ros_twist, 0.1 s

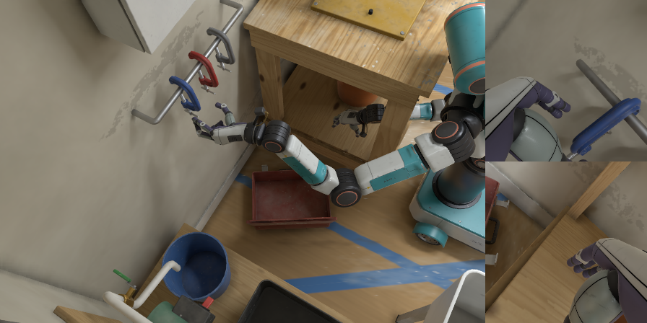R 520 0 295, 0 0 -100, 100 0 0, 93, tips 15 -10 122, 21 103 119, 4 105 123, -13 105 119, -28 101 98. L 787 500 954, 93 -36 -9, -37 -93 0, 67, tips 15 -7 122, 23 -89 123, 6 -89 123, -9 -31 78, -18 -32 70. Camera 235 950 2009, 32 -31 -89, -85 -52 -12

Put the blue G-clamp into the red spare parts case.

right_twist: {linear: {x: 0.000, y: 0.000, z: 0.000}, angular: {x: 0.00, y: 0.00, z: 0.00}}
right_gripper: {position: 0.093}
right_thumb: {thumb_x: 0.000, thumb_y: 0.000, thumb_z: 0.000}
right_index: {index_x: 0.000, index_y: 0.000, index_z: 0.000}
right_middle: {middle_x: 0.000, middle_y: 0.000, middle_z: 0.000}
right_ring: {ring_x: 0.000, ring_y: 0.000, ring_z: 0.000}
right_little: {little_x: 0.000, little_y: 0.000, little_z: 0.000}
left_twist: {linear: {x: 0.161, y: -0.041, z: 0.026}, angular: {x: 0.01, y: -0.01, z: 0.12}}
left_gripper: {position: 0.062}
left_thumb: {thumb_x: 0.000, thumb_y: 0.000, thumb_z: 0.000}
left_index: {index_x: 0.000, index_y: -0.009, index_z: 0.002}
left_middle: {middle_x: 0.010, middle_y: 0.009, middle_z: 0.010}
left_ring: {ring_x: 0.000, ring_y: 0.000, ring_z: 0.000}
left_little: {little_x: 0.000, little_y: 0.000, little_z: 0.000}
